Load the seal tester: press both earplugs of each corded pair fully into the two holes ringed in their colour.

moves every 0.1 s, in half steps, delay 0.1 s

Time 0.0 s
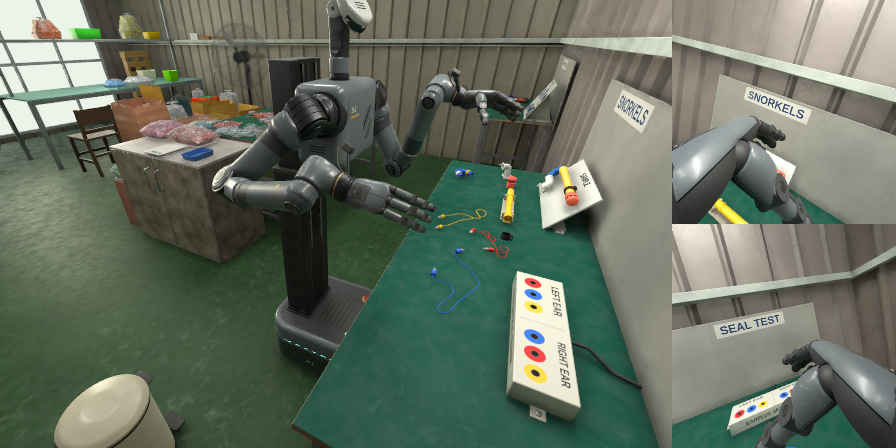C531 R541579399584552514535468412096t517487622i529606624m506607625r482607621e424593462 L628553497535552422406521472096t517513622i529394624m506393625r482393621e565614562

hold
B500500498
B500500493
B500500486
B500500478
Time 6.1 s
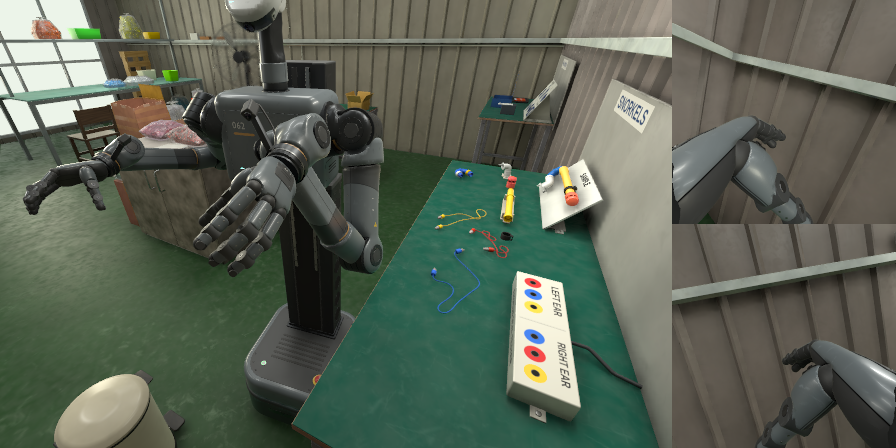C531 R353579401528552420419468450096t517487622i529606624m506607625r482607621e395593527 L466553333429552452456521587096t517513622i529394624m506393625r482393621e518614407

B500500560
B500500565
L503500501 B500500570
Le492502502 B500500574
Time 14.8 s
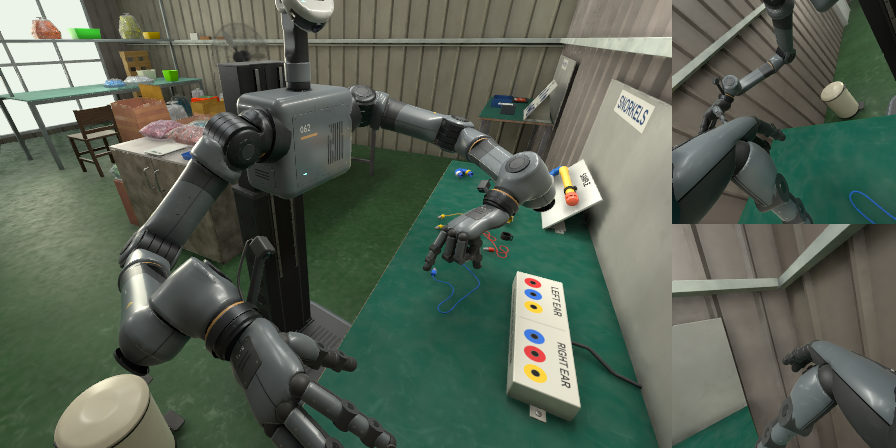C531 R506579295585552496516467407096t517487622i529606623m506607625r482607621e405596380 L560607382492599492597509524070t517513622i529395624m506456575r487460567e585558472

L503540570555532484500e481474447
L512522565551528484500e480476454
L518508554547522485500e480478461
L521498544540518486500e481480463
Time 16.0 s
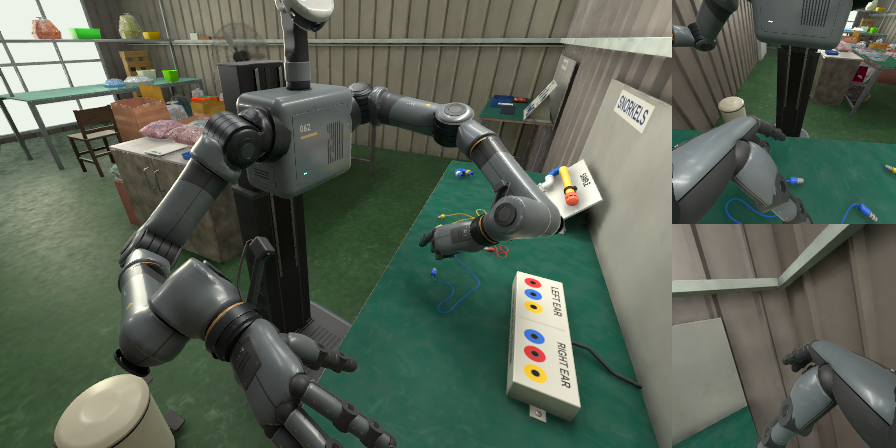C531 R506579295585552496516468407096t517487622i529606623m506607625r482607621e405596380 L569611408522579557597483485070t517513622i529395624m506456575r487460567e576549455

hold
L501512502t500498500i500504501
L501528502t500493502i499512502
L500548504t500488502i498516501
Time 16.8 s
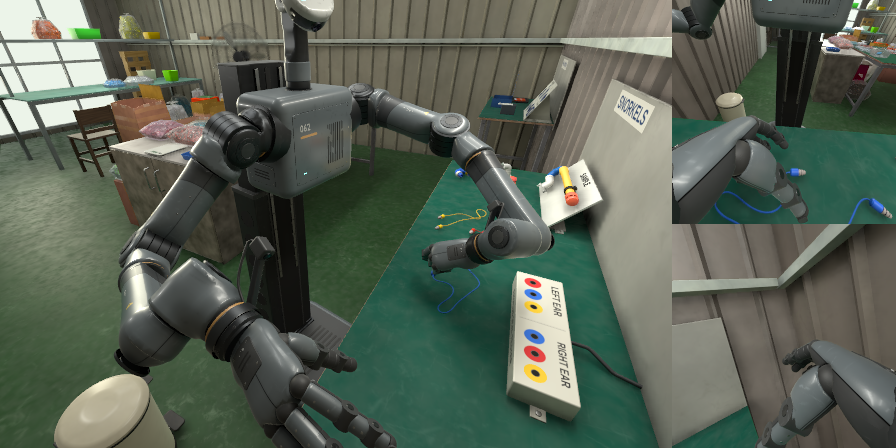C531 R506579295585552496516468407096t517487622i529606623m506607625r482607621e405596380 L569626409522578558597483485045t517497626i527415625m506456575r487460567e573558453

L501522502t500498498i499512500
L501510502t500492499i499512500
Lt500489500i500505500
Lt500489500i500505500
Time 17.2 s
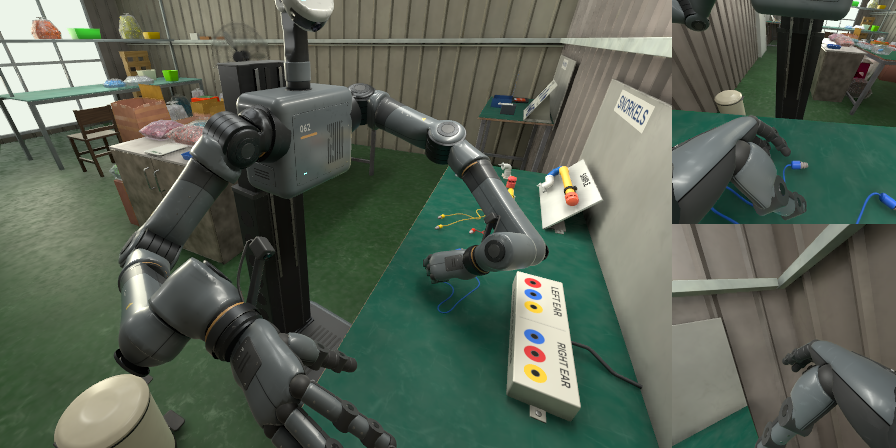C531 R506579295585552496516467407096t517487622i529606623m506607625r482607621e405596380 L569631409522579558597483485033t517492624i526430625m506456575r487460567e572560453

Lt500489500
Lt500490500
Lt500497500
Lt500492498i499511497m500500499r500500499
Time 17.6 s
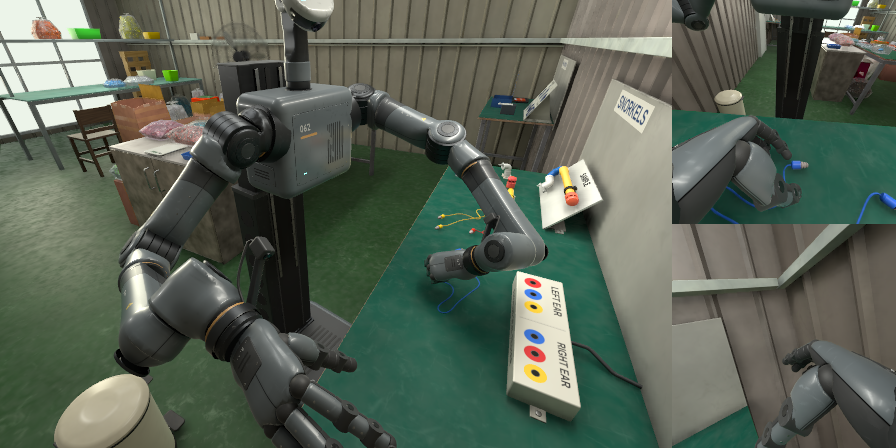C531 R506579295585552496516467407096t517487622i529606623m506607625r482607621e405596380 L569631409523579558597483485018t517480624i525433625m506456575r487460567e572560453

Lt500498500i500501500m500500501r500501500
L495504507t500496500i500498500m500500501r500500501
L490510515500502500500t500493499i500503499m500500499r500500499
L487516521500504500500t500498500i500497500m500500499r500499500
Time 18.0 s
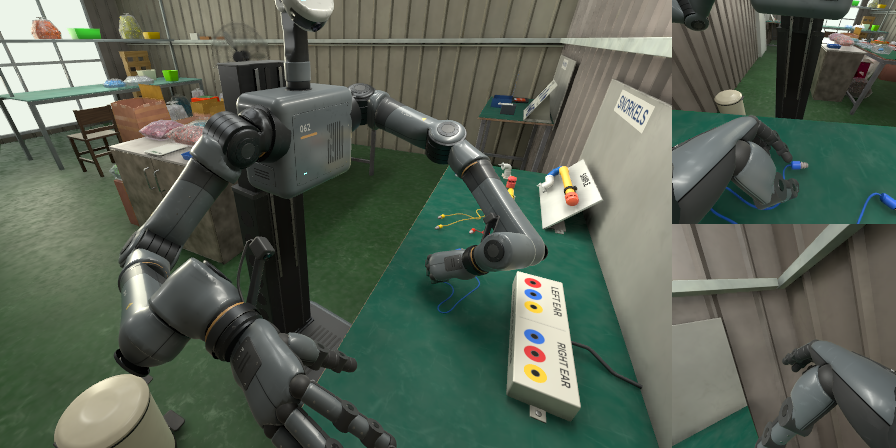C531 R506579295585552496516468407096t517487622i529606623m506607625r482607621e405596380 L569632410523579557597483485014t517476623i525435625m506456575r487460567e573560454

L485522522498504501500
L489524518m500500501r500500501
L495524507i500498501
L497520502
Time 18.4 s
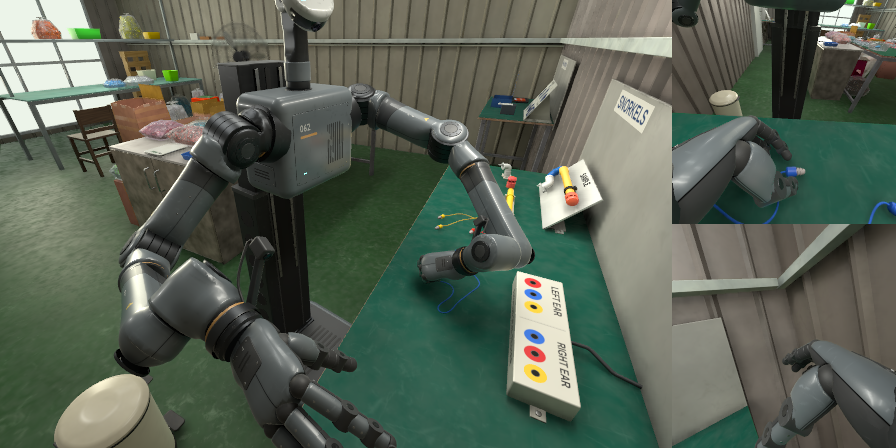C531 R506579295585552496516467407096t517487622i529606623m506607625r482607621e405596380 L566636414524579556597483483012t517474623i525433624m506456575r487459567e575562457

L498514501
hold
hold
Li500497500
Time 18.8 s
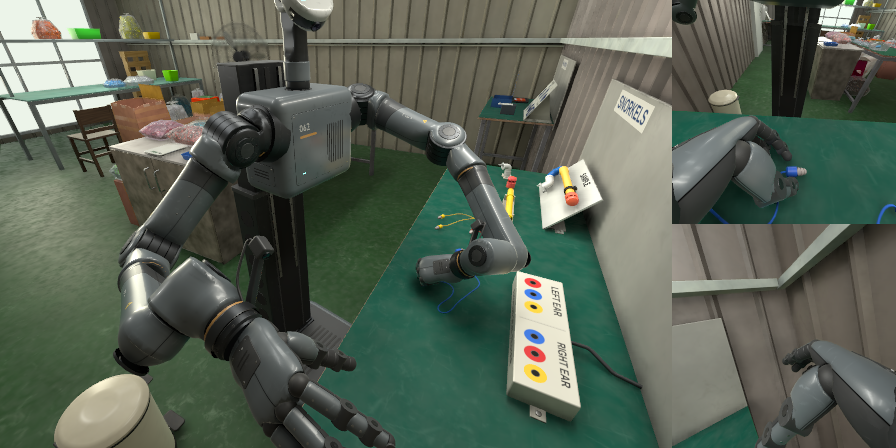C531 R506579296585552496516467407096t517487622i529606623m506607625r482607621e405596380 L566638414523579557597484483012t517474623i525435625m506456575r487460567e574562456

Li500497501
Li500497501
L503502498i500497501
L503500498t500498501i500500501
L502500499t500496500i500504500
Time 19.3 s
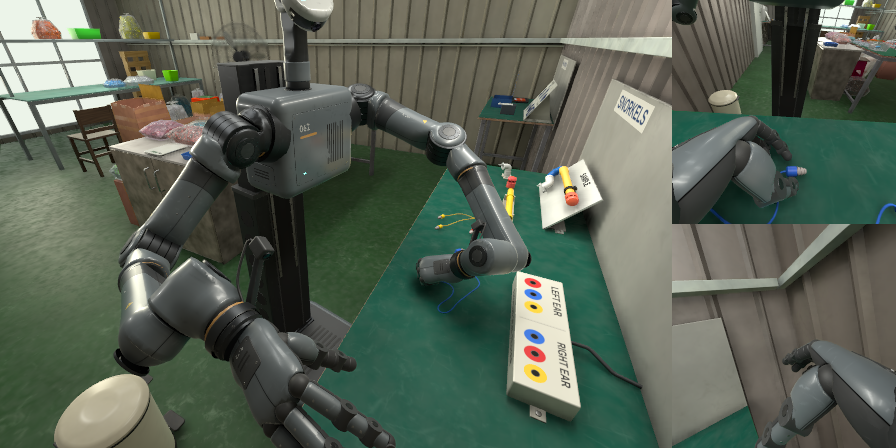C531 R506579296585552496516467407096t517487622i529606623m506607625r482607621e405596380 L566638414523579557597484483012t517474623i525434625m506456575r487460567e574562456

Lt500495500
Lt500495500i500506500
L502500499t500496500i500505500
Lt500496500i500505500
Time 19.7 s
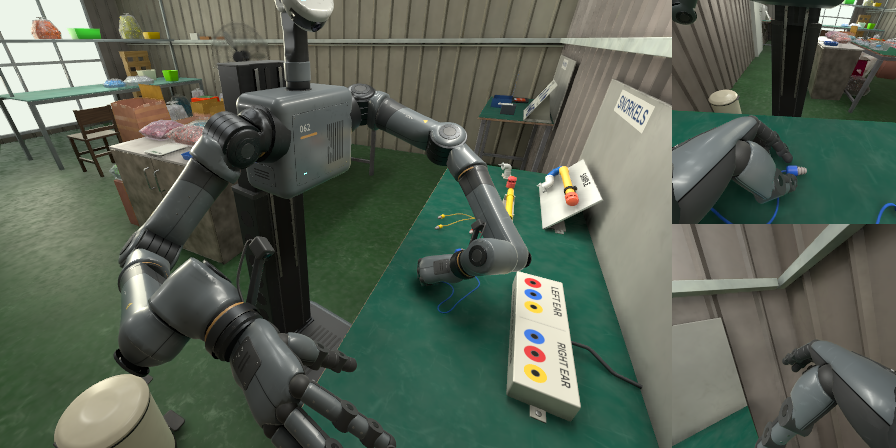C531 R506579295585552496516467407096t517487622i529606623m506607625r482607621e405596380 L566638414524579557597483483004t517469624i525439625m506456575r487460567e574562456

Lt500496500i500506500
Lt499500500
Lt500497499i500504498m500500499r500500499
Lt501492497i500507496m500500497r500500497
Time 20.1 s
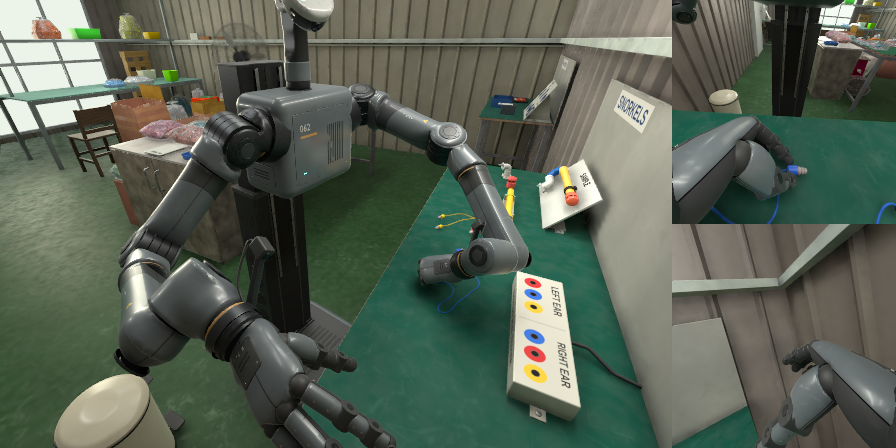C531 R506579295585552496516467407096t517487622i529606623m506607625r482607621e405596380 L566638414524579556597483483002t516468624i524443625m506456575r487460567e574562456

Lt502489497i500508496
L500502500m500500497r500500497
L500502500t502492498i500506498m500500497r500500497
Lt502494499i500505499m500500497r500500497
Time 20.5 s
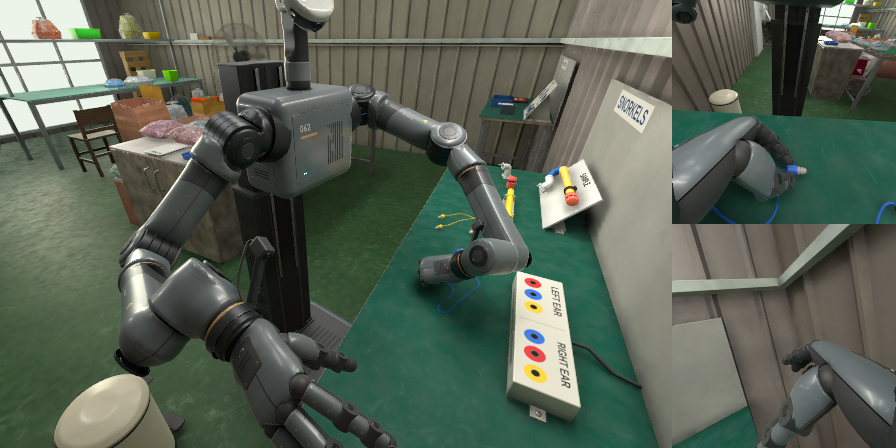C531 R506579295585552496516467407096t517487622i529606623m506607625r482607621e405596380 L566638414524579556597483483000t516466623i524443624m506456571r487460563e574562456

Lt501493498i499506498m500500497r500500497
Lt501492498i499508498m500500497r500500497
Lt501491497i499509497m500500497
Lt502490497m500500497r500499497
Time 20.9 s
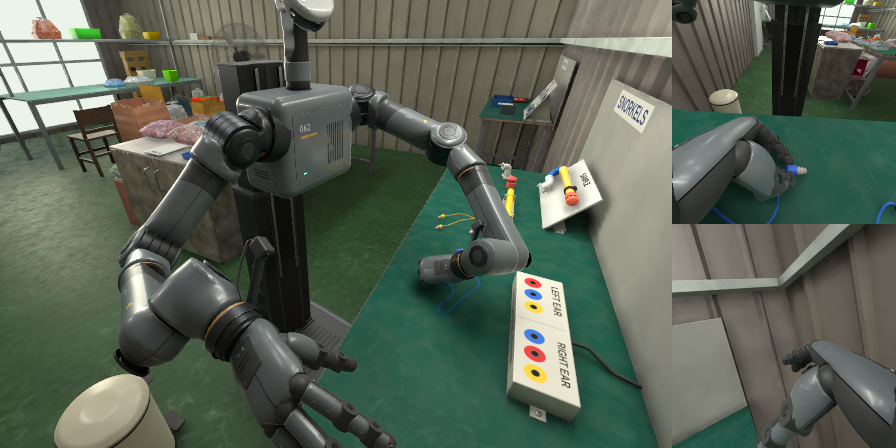C531 R506579295585552496516467407096t517487622i529606623m506607625r482607621e405596380 L566638414524579556597483483000t516466623i524443625m506456567r487460559e574562456

Lm500500497
Lm500500497
Lm500499498r500499499
L500500500
L500494500498500501500
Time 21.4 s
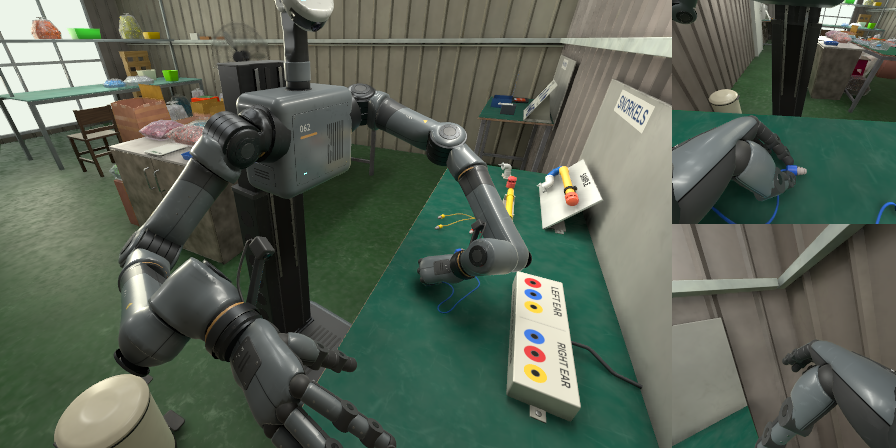C531 R506579295585552496516467407096t517487622i529606623m506607625r482607621e405596380 L566638414524579556597483483000t516466623i524444625m506455564r487458557e574562456

L503486501496498505500t502491497i499507497r500499499
L503474498491492508500t502495499i500504499r500499500
L505466493486488512500t502496499i500503499m500500502r500500501
L508460486481486515500r500501502
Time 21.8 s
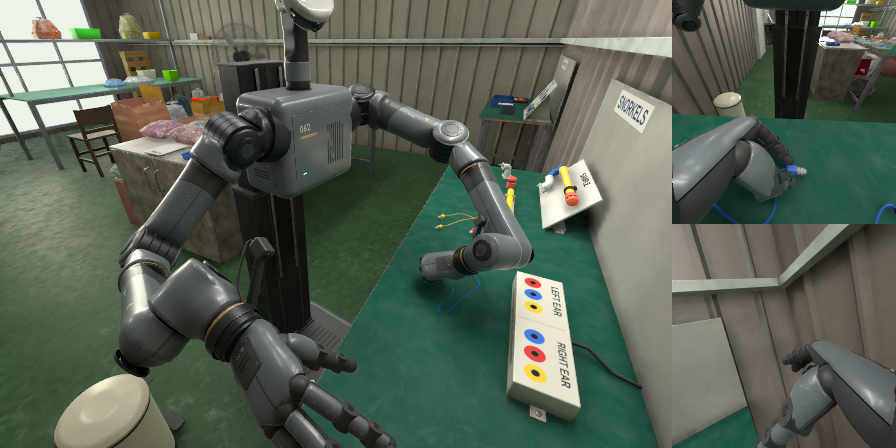C531 R506579295585552496516468407096t517487622i529606623m506607625r482607621e405596380 L566634413518583553598487487001t516466623i524443625m506455564r486457557e578560460

L510458481478482517500m500501503r500501502
L513462471476480518500r500501502
L516470463475480517500i499505498
L517476458474478515500
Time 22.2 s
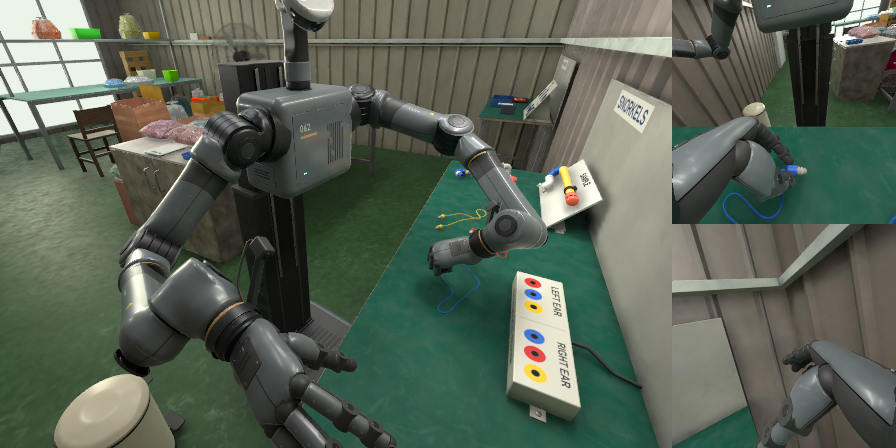C531 R506579295585552496516467407096t517487622i529606623m506607625r482607621e405596380 L568626407500592539600499502001t517466623i524443625m506456567r487458559e582559466

L517482453474478515500
L518482451473478513500t501494498
L516484452471478510500i500505498
L517484453472478507500t502493498i500507498m500500499r500499499
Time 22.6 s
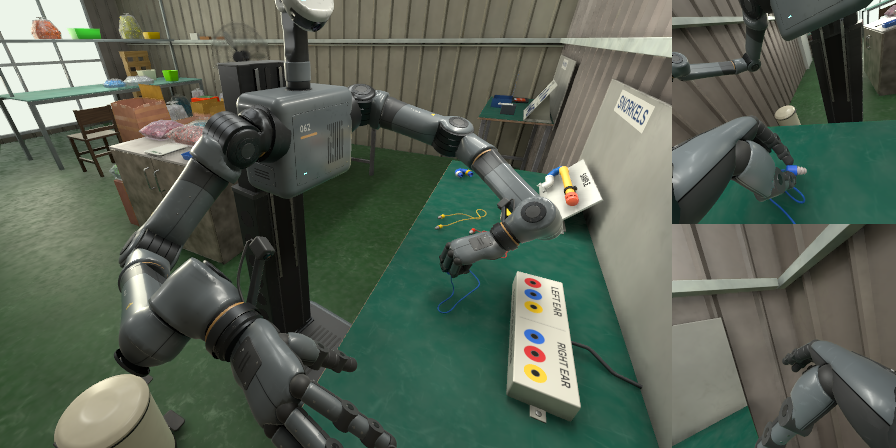C531 R506579295585552496516468407096t517487622i529606623m506607625r482607621e405596380 L571622396485597519598512518001t517466623i524443625m506456567r487459559e582561469

L517482453472478507500t502492498i499508497m500499498r500499498
L514484453471476505500t502491498i499509497
L514484453471476503500t502490497i499509496m500499498r500499498
L514484453471476503500
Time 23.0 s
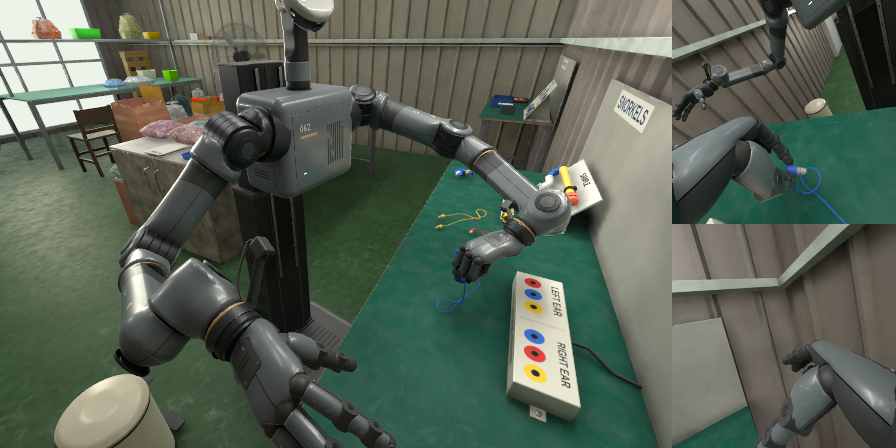C531 R506579295585552496516468407096t517487622i529606623m506607625r482607621e405596380 L574618384479598494593521531000t516466623i524443625m506455565r487458558e583563472

L511484452470476501500
L511486455471476498500i499509497m500500499
L513486455472476495500
L516490460473476493500
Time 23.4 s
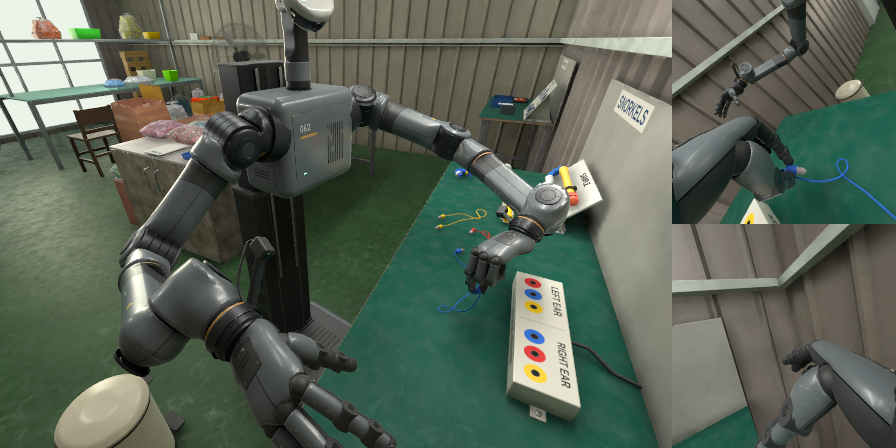C531 R506579295585552496516468407096t517487622i529606623m506607625r482607621e405596380 L577615373483594470586529542000t516466623i524443624m506455564r486457557e584567476

L520492467473476493500
L525498476472476491500
L531504482472476488500
L532506484474476487500
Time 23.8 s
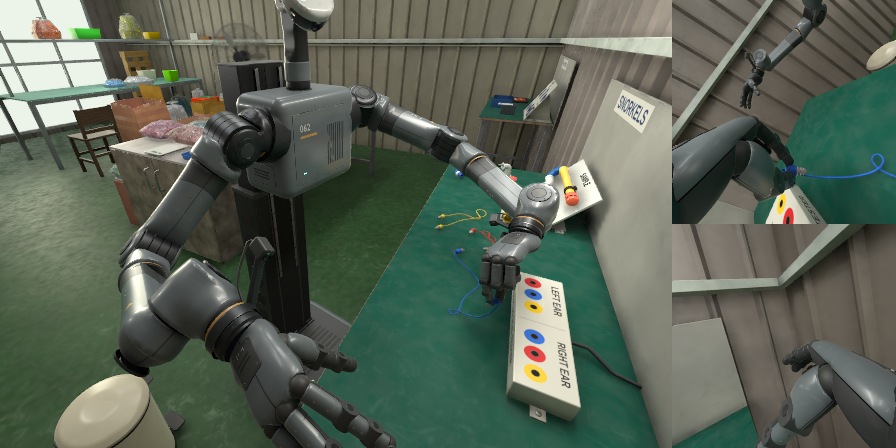C531 R506579295585552496516468407096t517487622i529606623m506607625r482607621e405596380 L582613365496586449579534551000t516466623i524443625m506455563r486457557e584572483

L532506484474476487500
L530506485476476486500
L530508485477476484500
L529506486477478484500
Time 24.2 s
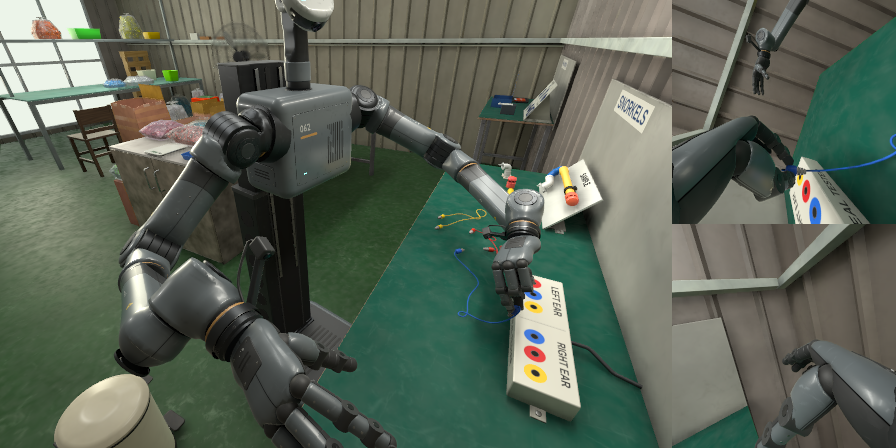C531 R506579295585552496516468407096t517487622i529606623m506607625r482607621e405596380 L590615361515575435573536558000t516466623i524443625m506455563r486457557e582580488

L525506488480482486500
L520504491487486489500
L513502495491490492500
L503502498t504490497
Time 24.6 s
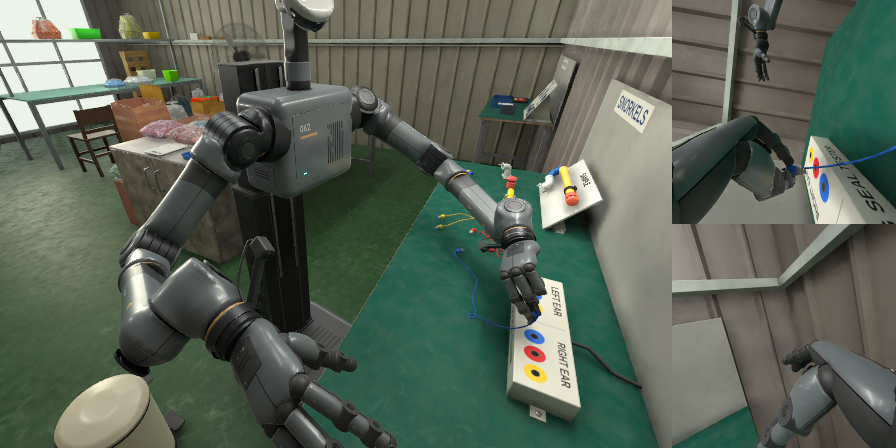C531 R506579295585552496516468407096t517487622i529606623m506607625r482607621e405596380 L596615358530564429569537563000t516466623i524443625m506455563r486457557e578586489

hold
L500500500
hold
hold
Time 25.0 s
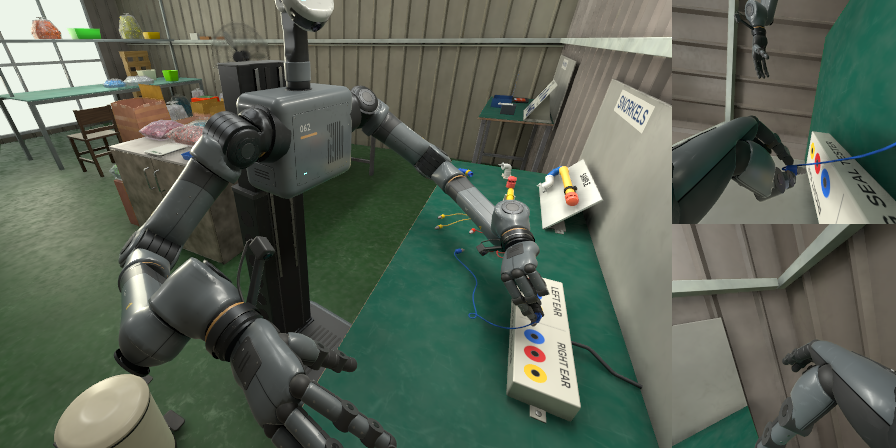C531 R506579295585552496516467407096t517487622i529606623m506607625r482607621e405596380 L596615358532562428568537563000t517466623i524443625m506455563r486457557e578587489

L503508498504500495500
L507518496507500492500
L509522495508500491500
L509522495508500491500
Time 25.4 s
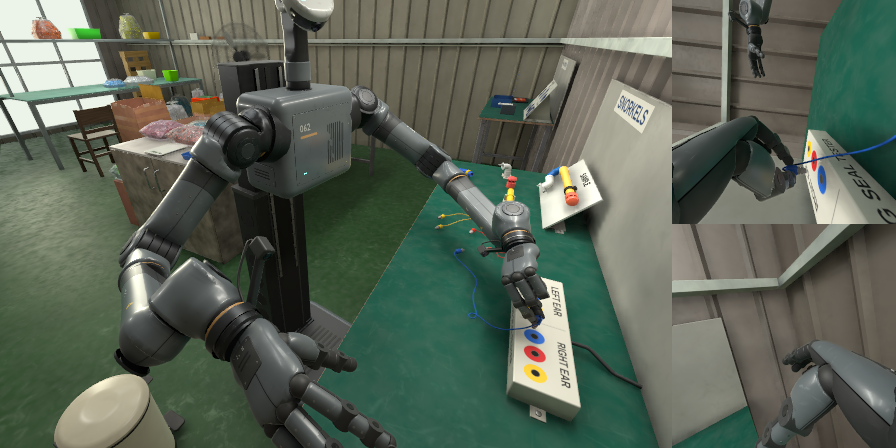C531 R506579295585552496516467407096t517487622i529606623m506607625r482607621e405596380 L597618357534563431570532564000t517466623i524443625m506455563r486457557e578585488

L505520497
L502516499
L498514501
L501512502t501491497
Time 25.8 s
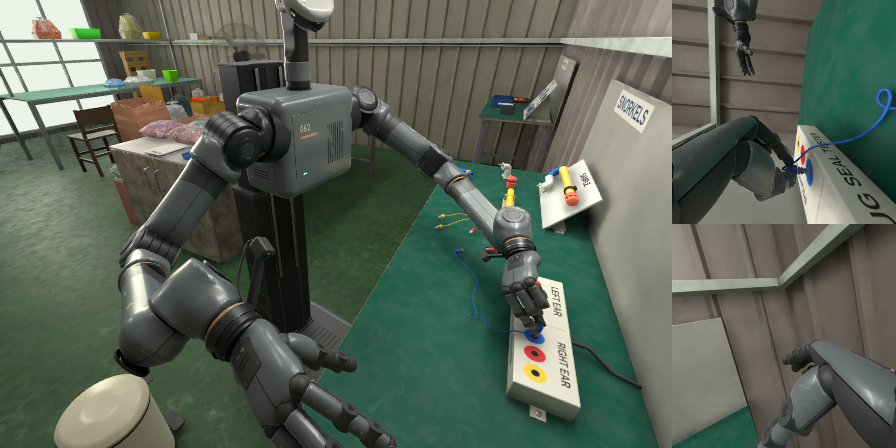C531 R506579295585552496516467407096t517487622i529606623m506607625r482607621e405596380 L598622356536564432571528565000t517466623i524443625m506455563r486457557e578586486

L501508502
L500504500
hold
hold
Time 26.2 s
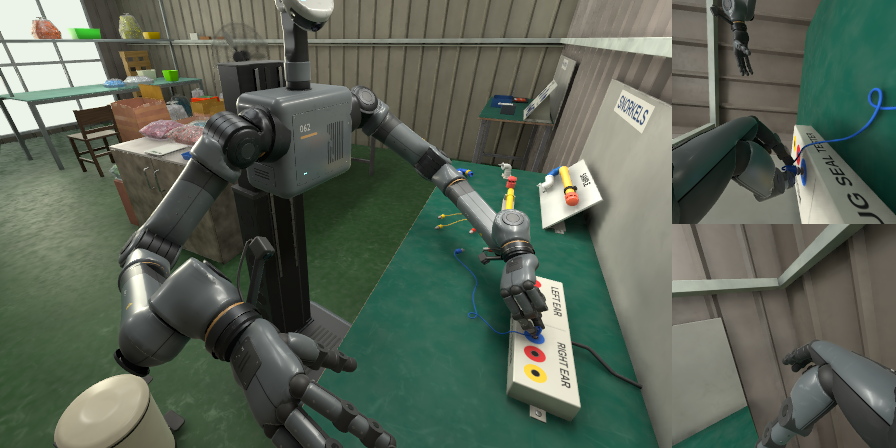C531 R506579295585552496516467407096t517487622i529606623m506607625r482607621e405596380 L598624357536564432571528565000t516466623i524443625m506455563r486457557e577587486

L501506502
L503512501
L504516500502500499500
L504514500t502491498
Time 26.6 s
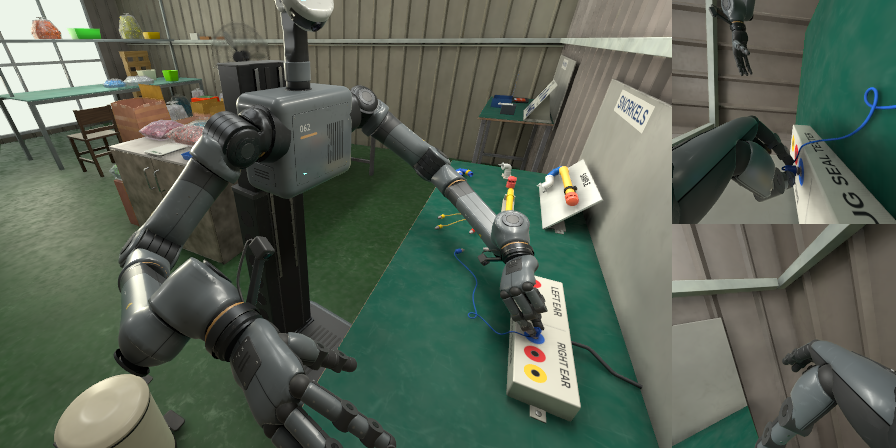C531 R506579295585552496516467407096t517487622i529606623m506607625r482607621e405596380 L598625357536564432571528565000t516465623i524443625m506455563r486457557e576587485

L501508502t502495499i500505498m500501502r500501502
L498502501t501503500i500496499m500502507r500502506
L498494497510500501500t501508500i501490500m500500508r500501507
L499486494522502501500t501509501i501490501m500499507r500501505
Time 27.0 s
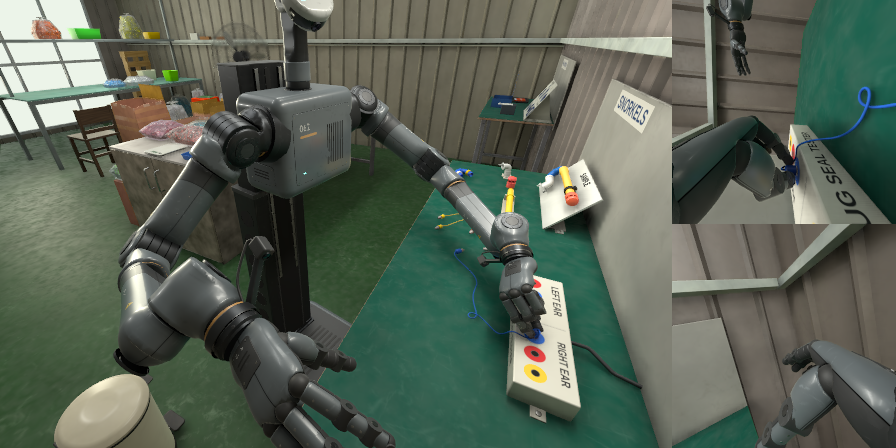C531 R506579295585552496516467407096t517487622i529606623m506607625r482607621e405596380 L598626357536565433571527565001t516467623i525441624m506457568r487458560e578585485

L503476498526502501500t501508501m500500506r500501505
L509468504527500503500t500503500
L519468512527500503500
L525474515527500503500
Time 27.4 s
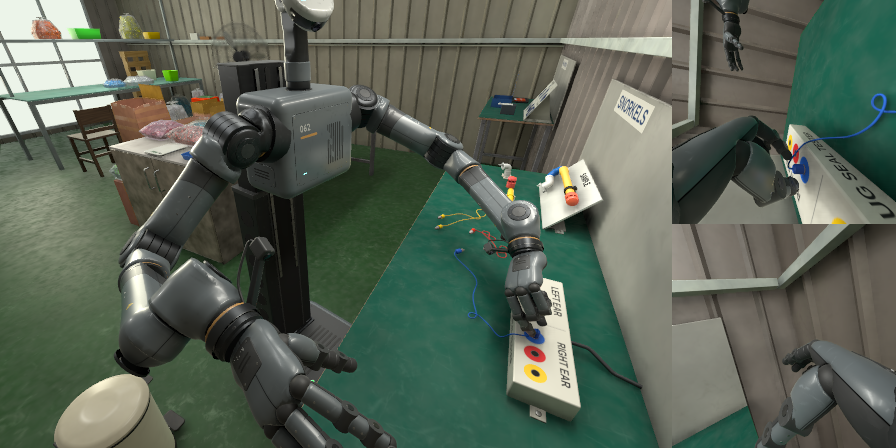C531 R506579295585552496516467407096t517487622i529606623m506607625r482607621e405596380 L600621357535577447571515569014t517475624i525433625m506457575r487460566e585569481

L517486509527498503500
L505496501524498502500
L499500498515500503500
L499500498505500501500
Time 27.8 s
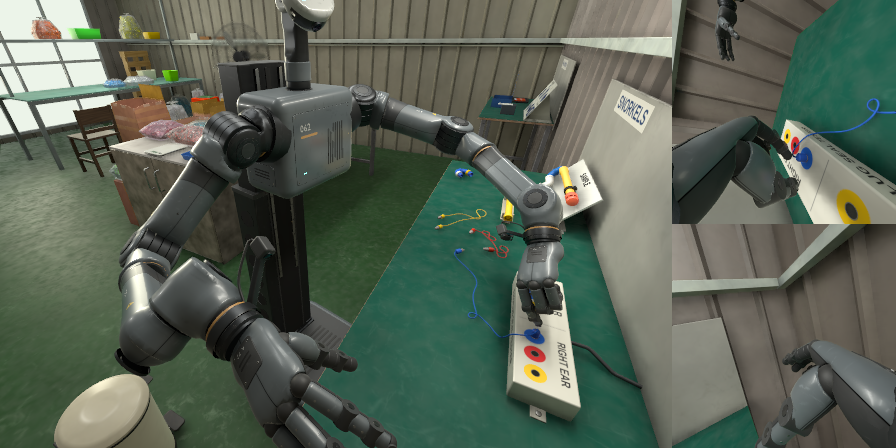C531 R506579295585552496516467407096t517487622i529606623m506607625r482607621e405596380 L603619360535586462570503571013t517475623i525432625m506457575r487460566e585560475

hold
hold
L504502500
L508506498
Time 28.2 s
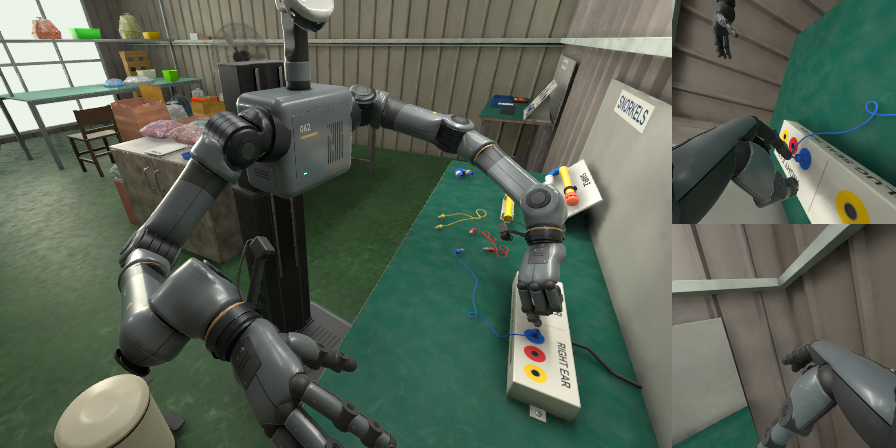C531 R506579296585552496516467407096t517487622i529606623m506607625r482607621e405596380 L603619359534587463570502571013t517475623i525432625m506457575r487460566e585560474

L505512497
L502518496
L501520497
L500522500
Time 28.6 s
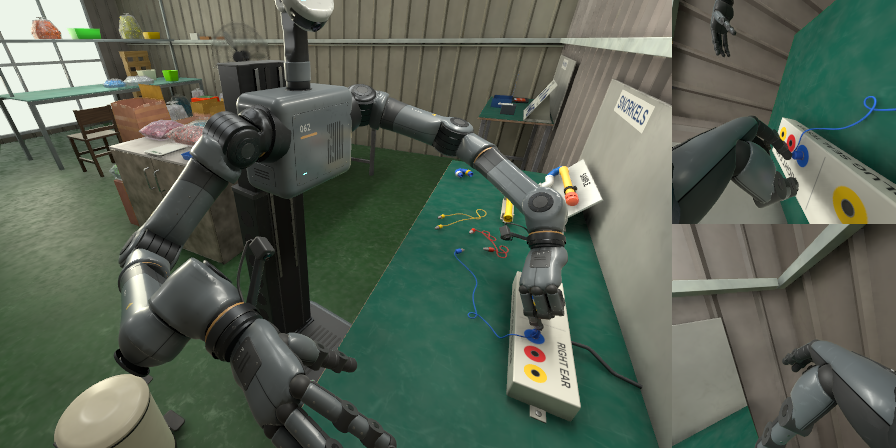C531 R506579296585552496516467407096t517487622i529606623m506607625r482607621e405596380 L604621359534586463570503571013t517475623i525433625m506457575r487460566e584562473

L500524500i500499500
L503530501
L503534501
L504538502i500496501
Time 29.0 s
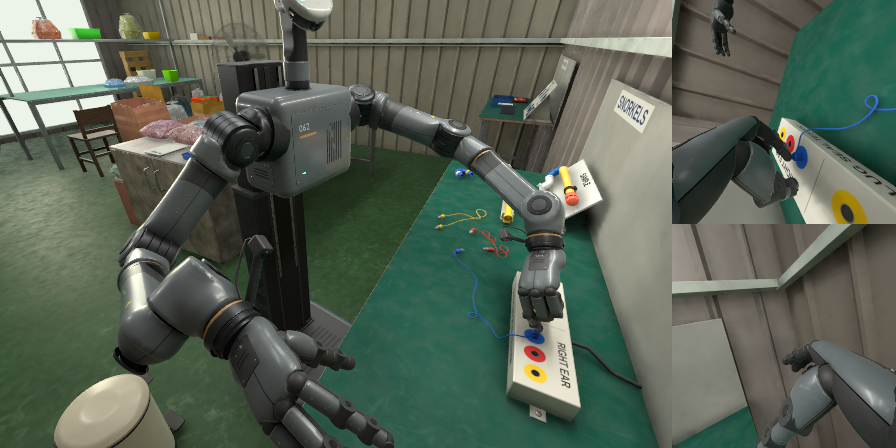C531 R505579296585552496516467407096t517487622i529606623m506607625r482607621e405596380 L603622358534586462570504571011t517475623i525436624m506457575r487460566e583564472

hold
Li500494502
Li501493502
Li501492503
L505534504i501491503
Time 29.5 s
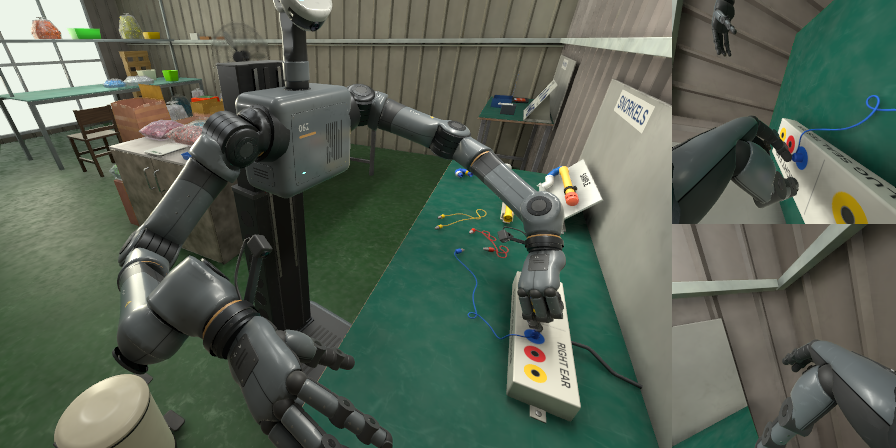C531 R505579296585552496515467407096t517487622i529606623m506607625r482607621e405596380 L603622358534586461570505571011t517475623i525436623m506457575r487460566e583564472

L503518501
L497498502i501491503
L486476520508504498500i501491502
L477458544510508497500
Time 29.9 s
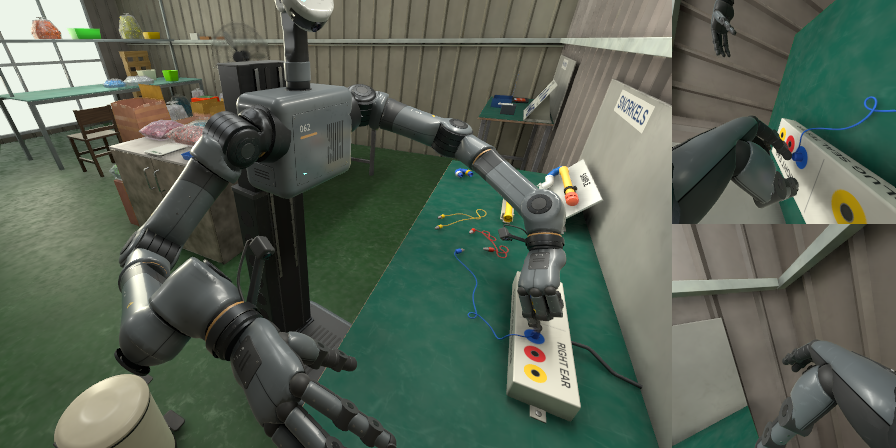C531 R506579295585552496516468407096t517487622i529606623m506607625r482607621e405596380 L603620360533587464571502571015t517475623i526429626m506457575r487460567e585561475

L480466553513514495500i500501499
L488488551519520496500i499505499
L492504546521526497500i499506499
L493508548525528495500
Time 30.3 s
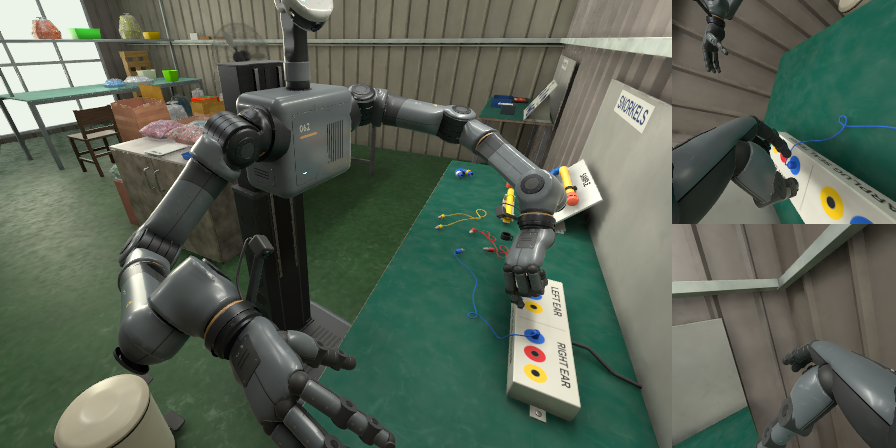C531 R506579296585552496516467407096t517487622i529606623m506607625r482607621e405596380 L599616371532590470580492559014t517475623i526431626m506457575r487460567e588554480

L493506552527528494500
L491502556524528493500
L490504559524528493500
L492506558524528493500
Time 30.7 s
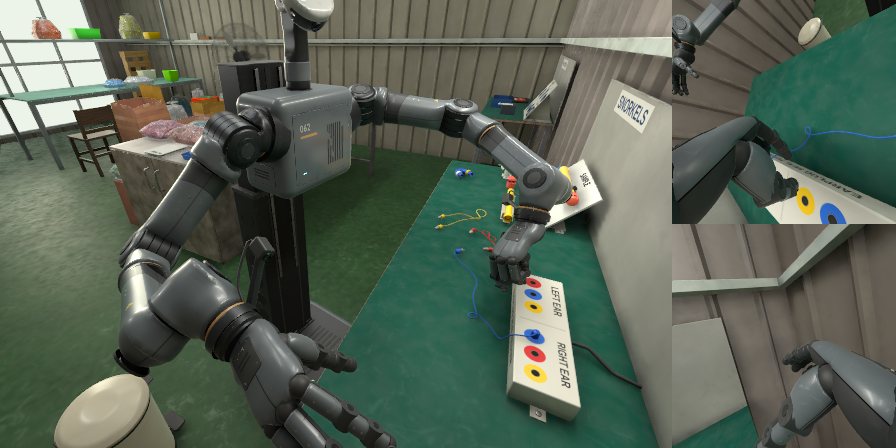C531 R506579296585552496516467407096t517487622i529606623m506607625r482607621e405596380 L598617384532593479590478538013t517475623i525433625m506457575r487460567e589550482

L490506559524528493500
L490506559524528493500
L490504563524528493500
L489506564524530493500
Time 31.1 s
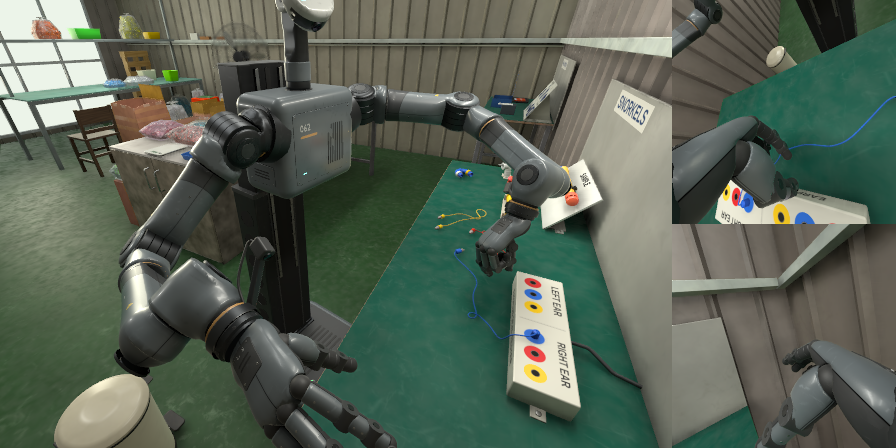C531 R506579295585552496516468407096t517487622i529606623m506607625r482607621e405596380 L596618397533594488594468513013t517475623i525433625m506457575r487460567e590545485

L490506563525530495500
L491506561524528498500
L491506561524528498500
L490506559524528498500
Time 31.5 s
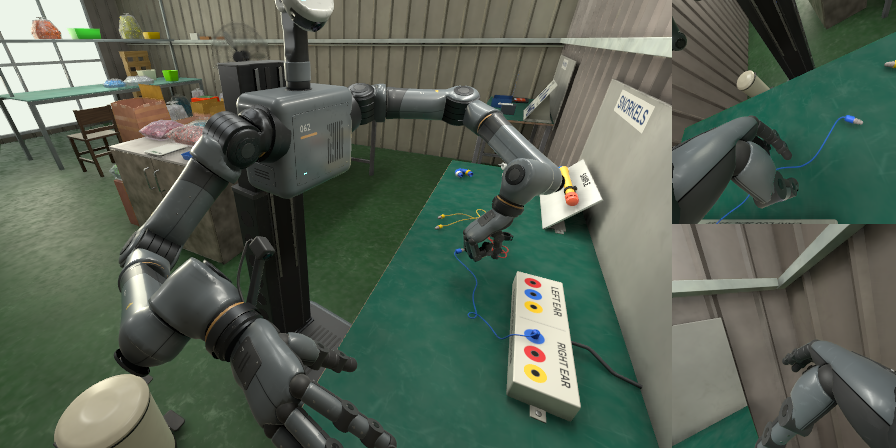C531 R506579295585552496516468407096t517487622i529606623m506607625r482607621e405596380 L594620412535594497593465486013t517475623i525433625m506457575r487460567e590542487

L490506559526528497500
L491506556526528497500
L492508551527526498500
L494512545527526498500
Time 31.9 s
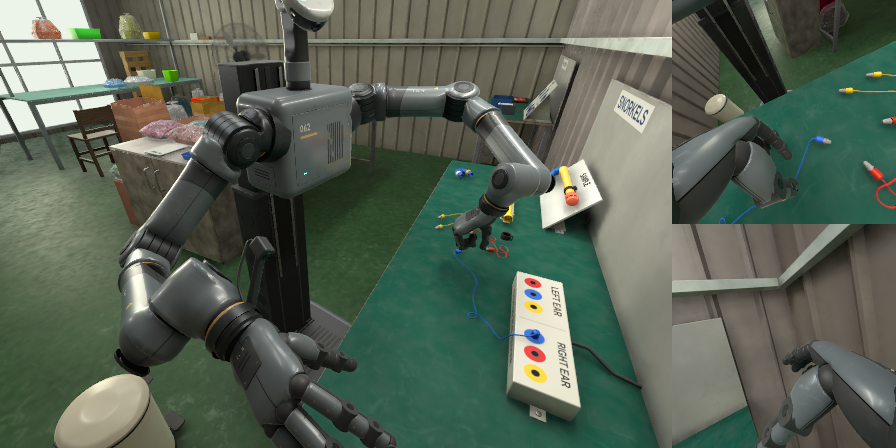C531 R506579295585552496516467407096t517487622i529606623m506607625r482607621e405596380 L592621424537593507586469460013t517475623i525433625m506457575r487460567e590540487

L492516537526526497500
L492520530526526497500
L495524524526526497500
L495526519525526495500
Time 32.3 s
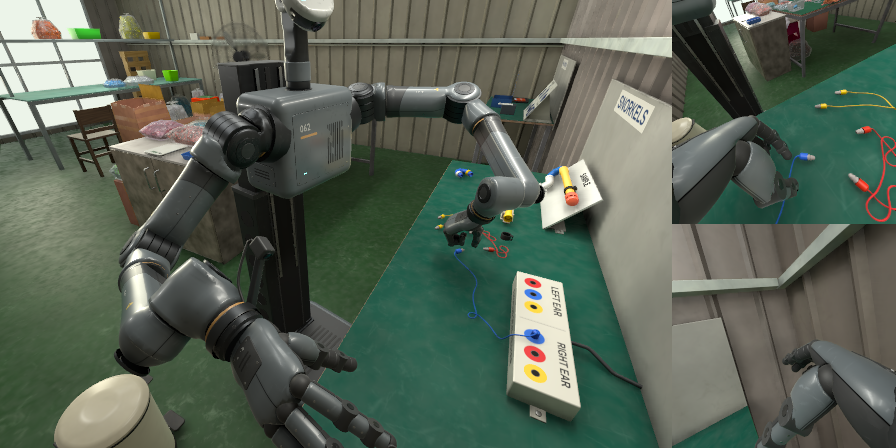C531 R506579295585552496516467407096t517487622i529606623m506607625r482607621e405596380 L591625432542589517575477438013t517475623i525433625m506457575r487460567e589541482

L494524517522524494500
L495520515520522495500
L497516511516516495500
L498510508510510497500
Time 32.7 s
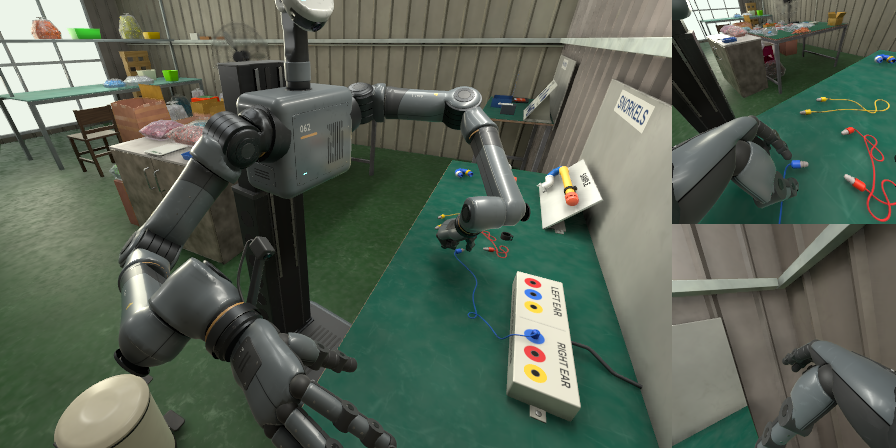C531 R506579295585552496516467407096t517487622i529606623m506607625r482607621e405596380 L590630435549584523563484424013t517475623i525433625m506457575r487460567e587543475

hold
hold
hold
L500504507
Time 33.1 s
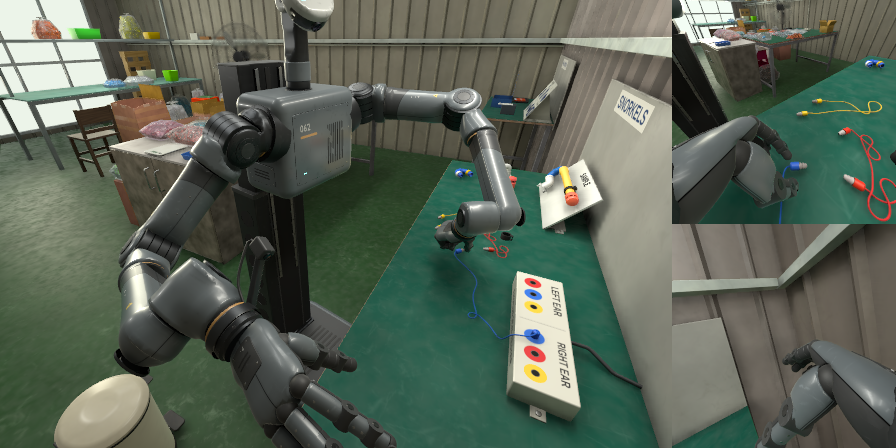C531 R506579295585552496516467407096t517487622i529606623m506607625r482607621e405596380 L590630436550584523561485422013t517475623i525433625m506457575r487460567e587543475

L501512513
L503520521
L502524524
L501524518
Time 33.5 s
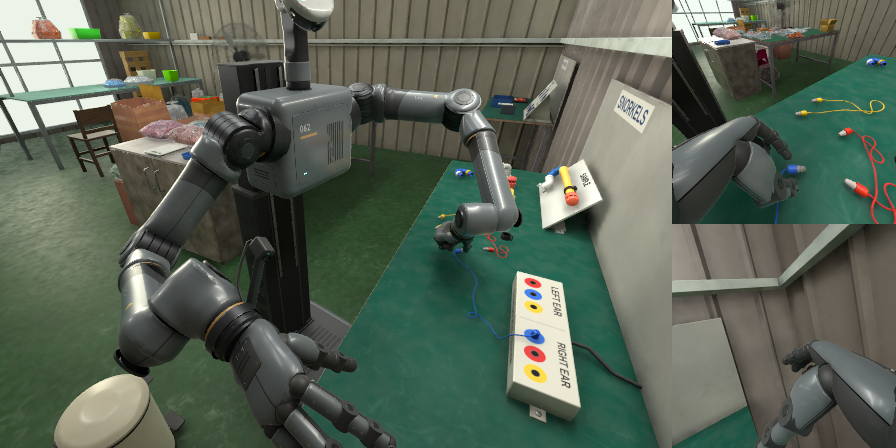C531 R506579295585552496516467407096t517487622i529606623m506607625r482607621e405596380 L590634440550584523561485422013t517475623i525433625m506457575r487460567e588545477

L500522507
L500518500
L500512500
L500506500
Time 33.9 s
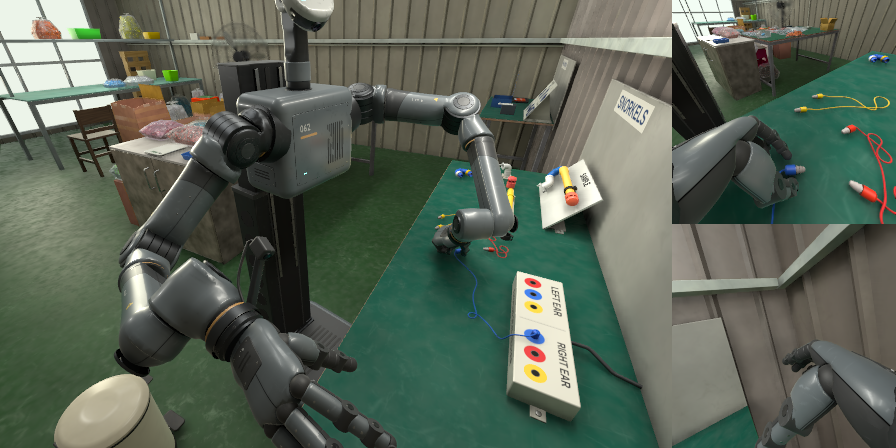C531 R506579295585552496516468407096t517487622i529606623m506607625r482607621e405596380 L591638441550584524561485422013t517475623i525433625m506457575r487460567e588547477

hold
hold
hold
L500504500t500497501i499505500
hold
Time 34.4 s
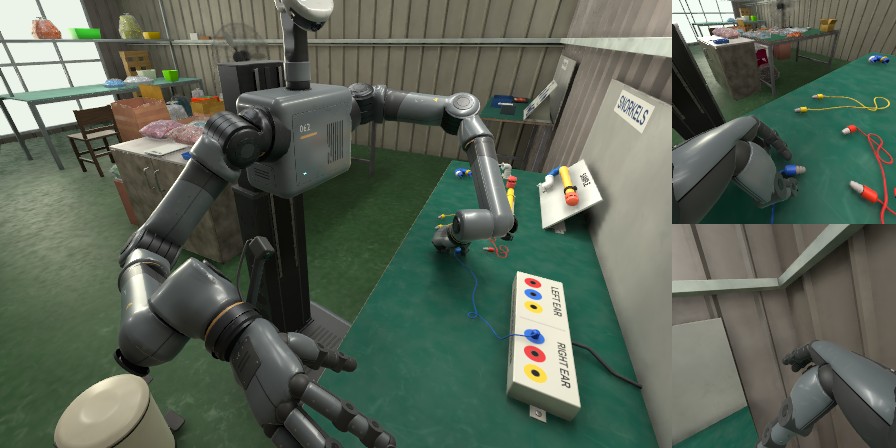C531 R506579295585552496516467407096t517487622i529606623m506607625r482607621e405596380 L590638441550584524561486422012t517474623i525434625m506457575r487460567e588547477

L500502500t500496500i499506500
Lt500494500i499507500
Lt500494500i499507500
Lt500495500i499507500
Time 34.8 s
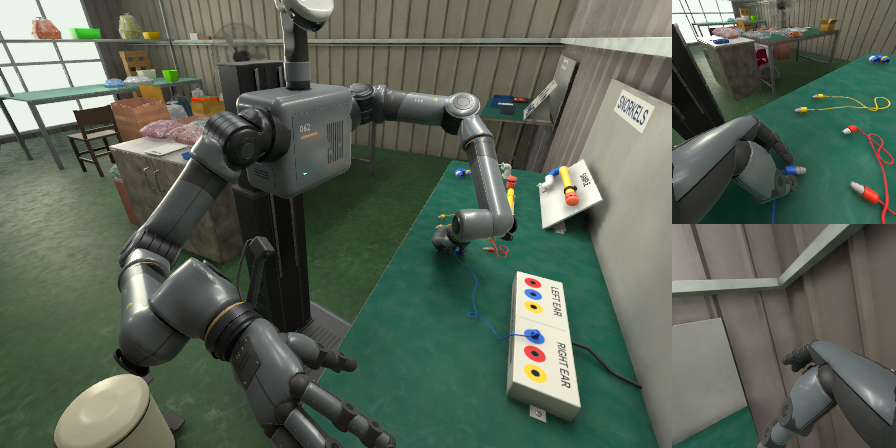C531 R506579295585552496516467407096t517487622i529606623m506607625r482607621e405596380 L590638441549584524561486422003t517469624i525440626m506457575r487460567e588547477

Lt500495500i499508499
L502500499t500497499i499505498
L502502499t501493498i500508497m500500498r500500499
Lt502489496i499510495m500500497r500500497
